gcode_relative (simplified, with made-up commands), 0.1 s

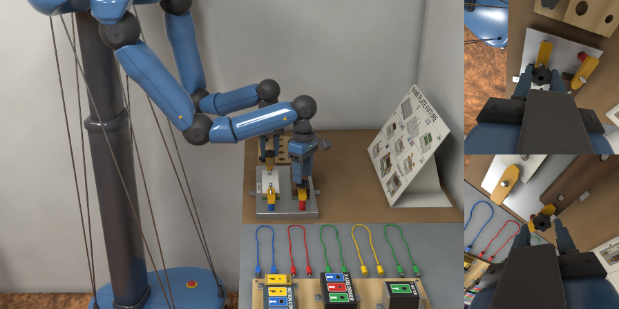R 578 -95 123, 0 0 -100, 37 93 0, 48. L 436 82 104, 1 0 -100, 95 32 1, 35. Base. Camera 830 -1653 964, -26 86 -44, 96 28 -3

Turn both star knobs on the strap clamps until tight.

T1 G91 G1 X-0.3 Y0.4 Z-1.0
T2 G91 G1 X-0.2 Y0.4 Z-1.2 A0.0 B0.0 C0.0 S22.7
